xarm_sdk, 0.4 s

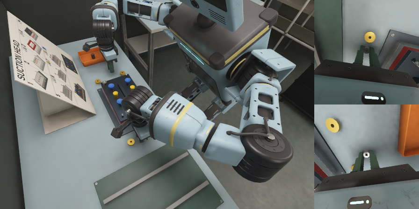R 471 -230 16, 0 0 -100, 0 -100 0, 18. L 509 176 15, 0 1 -100, 0 -100 -1, 17. Base. Camera 627 440 589, -34 -50 -79, -86 50 6
right.set_servo_cartesian([470.6, -230.1, 15.9, -179.9, -0.1, 0.0])
right.set_gripper_position(136)
left.set_servo_cartesian([508.9, 176.5, 14.5, -179.5, 0.2, 0.2])
left.set_gripper_position(130)
base.move(0.0, 0.0, 0.0)

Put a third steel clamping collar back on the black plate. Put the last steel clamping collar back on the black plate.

right.set_servo_cartesian([470.6, -230.1, 28.8, -179.9, -0.1, 0.0])
right.set_gripper_position(60)
left.set_servo_cartesian([508.9, 176.5, 23.5, -179.5, 0.1, 0.2])
left.set_gripper_position(60)
base.move(0.0, -0.1, 0.0)
